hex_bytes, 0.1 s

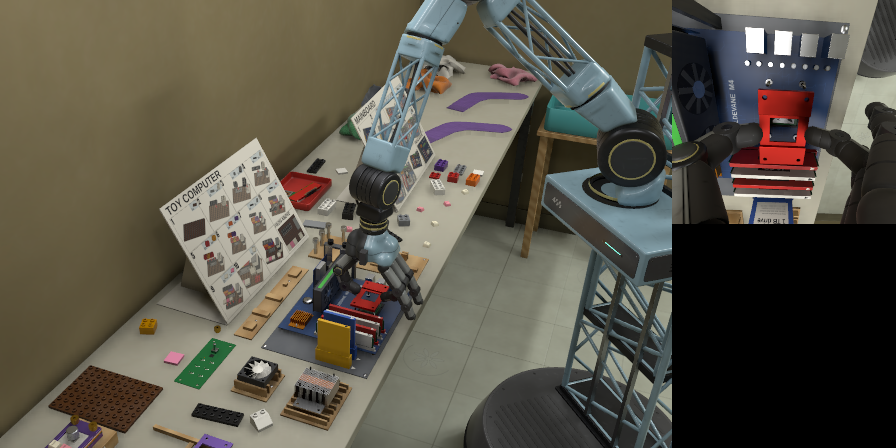R 91 973 1359, 0 100 0, 93 0 -38, 47, tips 0 -36 159, 30 103 172, 0 34 161, -30 104 172. Camera 1015, 1 50 87, 100 -1 0

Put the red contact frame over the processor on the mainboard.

81B8008257F37F9800C9C800800800800800800800800800800800800
